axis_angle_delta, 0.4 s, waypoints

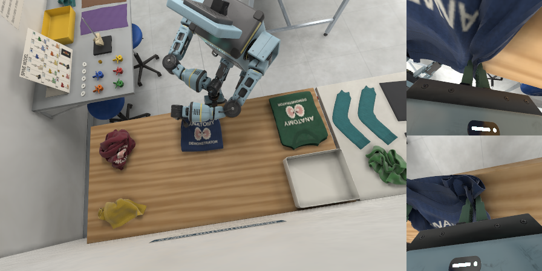R 389 149 28, 23 8 -97, -77 63 -13, 9. L 529 25 28, -30 -20 -93, 76 -64 -11, 8. Base. Camera 815 579 1270, -19 -27 -94, -65 75 -9

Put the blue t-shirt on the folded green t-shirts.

right position: 0.9 -0.1 14.4; rotation: -0.11 -0.01 0.99 7.3; gripper: 0.5
left position: 3.8 2.5 14.5; rotation: 0.04 0.04 1.00 7.2; gripper: 0.4
